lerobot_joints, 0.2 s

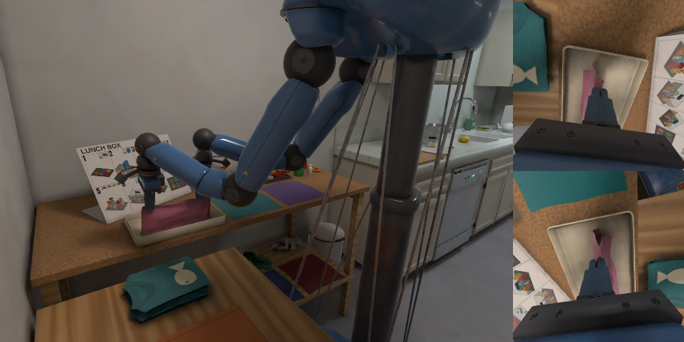R joints -41 28 81 -13 -103 -27, 516 104 110, 21 -10 -97, -88 41 -23, 2. L joints 9 21 92 8 -102 -122, 592 268 109, 21 -10 -97, 88 -41 23, 2. Torso joints 745. Base. Camera -180 866 516, 49 -82 -29, -85 -52 2
{"right_j1.pos": -41.3, "right_j2.pos": 28.5, "right_j3.pos": 80.7, "right_j4.pos": -12.7, "right_j5.pos": -103.4, "right_j6.pos": -27.2, "right_grip.pos": 2, "left_j1.pos": 9.1, "left_j2.pos": 21.2, "left_j3.pos": 92.2, "left_j4.pos": 7.8, "left_j5.pos": -102.2, "left_j6.pos": -121.9, "left_grip.pos": 2, "t1.pos": 745.2, "forward.pos": 0.0, "left.pos": 0.0, "turn_left.pos": 0.0}

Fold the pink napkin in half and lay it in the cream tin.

{"right_j1.pos": -39.6, "right_j2.pos": 29.1, "right_j3.pos": 77.4, "right_j4.pos": -11.0, "right_j5.pos": -101.0, "right_j6.pos": -27.9, "right_grip.pos": 6, "left_j1.pos": 7.9, "left_j2.pos": 22.9, "left_j3.pos": 87.2, "left_j4.pos": 6.7, "left_j5.pos": -100.0, "left_j6.pos": -121.3, "left_grip.pos": 0, "t1.pos": 745.2, "forward.pos": 0.0, "left.pos": 0.1, "turn_left.pos": 0.0}
